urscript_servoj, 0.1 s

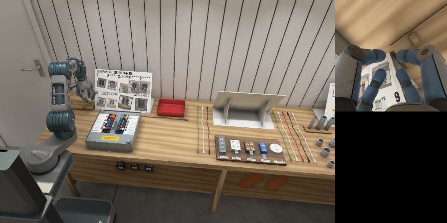R joints 27 -36 37 84 5 60 -2, 652 -19 918, 0 -5 -100, 99 11 -1, 33, tips 0 -26 158, 26 0 158, 0 26 158, -26 0 158. Torso joints 596. Base. Camera -635 -696 1939, 76 6 -65, 9 -100 1
servoj([0.4652, -0.6343, 0.6430, 1.4697, 0.0945, 1.0386, -0.0271])
rq_move(202)
set_thumb([0.000, -0.026, 0.158])
set_index([0.026, 0.000, 0.158])
set_middle([0.000, 0.026, 0.158])
set_ring([-0.026, 0.000, 0.158])
set_torso([0.596])
set_base([0.000, 0.000, 0.0000])

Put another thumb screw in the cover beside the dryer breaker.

servoj([0.4445, -0.6399, 0.6895, 1.3944, 0.0997, 1.0656, -0.3211])
set_ring([-0.026, 0.000, 0.157])
set_base([0.000, 0.000, 0.0002])
